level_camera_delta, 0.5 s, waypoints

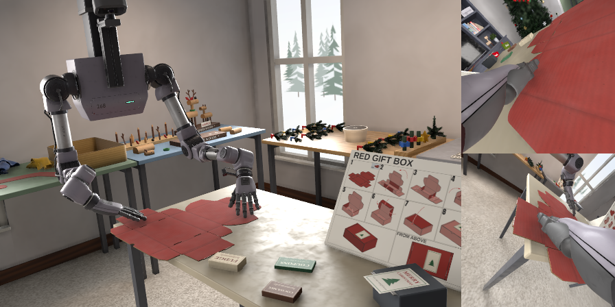R -469 620 1546, 12 99 4, 94 -13 31, 26, tips 55 104 74, 30 142 98, 5 148 108, -20 147 96, -44 123 85. L -6 621 1611, 0 99 -12, 3 12 99, 27, tips 56 -104 74, 30 -143 97, 5 -148 107, -20 -145 98, -44 -120 88. Base. Camera 1366, -2 23 97, 100 9 0

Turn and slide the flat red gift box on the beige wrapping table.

R485499442501507494502t501500500i500501499m500504496r500500500l500500500 L427496468498539501502i500500501m500496496r500501501l499498497 B500500500
